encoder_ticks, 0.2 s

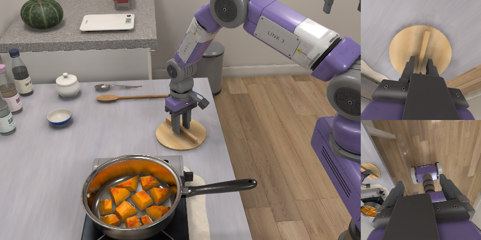R joints -35 32 0 85 -17 75 41, 428 35 404, 0 0 -100, 0 -100 0, 94. L joints 39 52 -12 84 -9 31 -2, 380 513 32, 0 0 -100, 58 -81 0, 33. Torso joints 254. Camera -550 590 766, 80 -6 -60, -8 -100 0
1653,2417,2048,3010,1856,2905,2512,94,2487,2636,1912,3009,1942,2396,2028,33,254

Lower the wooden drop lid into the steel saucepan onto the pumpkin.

1653,2417,2048,3010,1856,2905,2512,94,2489,2648,1912,3002,1943,2391,2029,33,254
